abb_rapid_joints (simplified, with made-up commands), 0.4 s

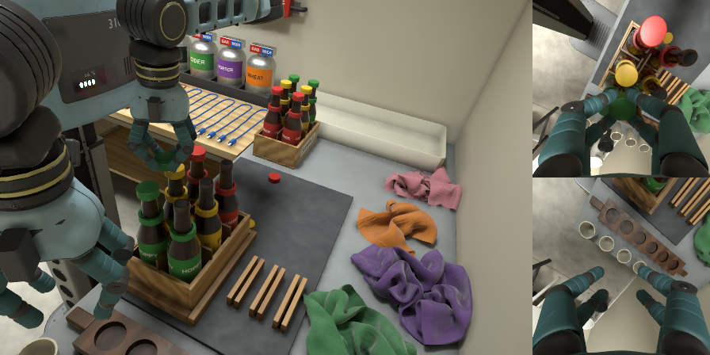R joints 96 74 -79 108 97 -105 -1, 430 -350 311, 0 0 -100, 81 59 0, 43, tips 18 -30 131, 19 29 131, -19 29 131, -19 -29 131. L joints 107 1 -90 97 -73 89 125, 330 -92 291, -1 1 -100, 88 48 -1, 7, tips 20 12 129, 19 -11 130, -19 -13 130, -19 15 131. Torso joints 743. Base. Camera 651 -456 608, -28 76 -59, 90 42 11
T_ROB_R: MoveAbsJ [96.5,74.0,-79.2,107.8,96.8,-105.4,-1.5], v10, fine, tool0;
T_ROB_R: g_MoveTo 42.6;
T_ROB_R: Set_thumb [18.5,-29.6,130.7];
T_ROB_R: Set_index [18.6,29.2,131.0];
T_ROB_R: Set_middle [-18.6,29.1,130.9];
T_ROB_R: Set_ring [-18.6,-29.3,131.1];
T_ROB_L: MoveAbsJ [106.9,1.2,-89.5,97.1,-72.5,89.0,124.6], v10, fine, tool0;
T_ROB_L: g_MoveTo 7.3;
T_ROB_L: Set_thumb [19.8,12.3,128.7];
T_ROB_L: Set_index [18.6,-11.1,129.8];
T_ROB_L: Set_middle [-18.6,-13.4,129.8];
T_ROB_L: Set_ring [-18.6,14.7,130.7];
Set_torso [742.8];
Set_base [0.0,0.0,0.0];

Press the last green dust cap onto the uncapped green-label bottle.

T_ROB_R: MoveAbsJ [96.5,74.1,-79.2,107.9,96.9,-105.4,-1.4], v10, fine, tool0;
T_ROB_R: g_MoveTo 42.5;
T_ROB_R: Set_index [18.6,29.1,131.0];
T_ROB_R: Set_middle [-18.6,29.2,130.9];
T_ROB_R: Set_ring [-18.6,-29.6,131.1];
T_ROB_L: MoveAbsJ [104.5,-7.4,-91.9,77.3,-75.2,89.1,112.2], v200, fine, tool0;
T_ROB_L: g_MoveTo 0.0;
T_ROB_L: Set_thumb [18.6,-0.3,122.9];
T_ROB_L: Set_index [18.6,13.1,116.1];
T_ROB_L: Set_middle [-18.6,10.2,117.2];
T_ROB_L: Set_ring [-18.6,-11.5,117.0];
Set_base [-0.1,-0.1,0.0];
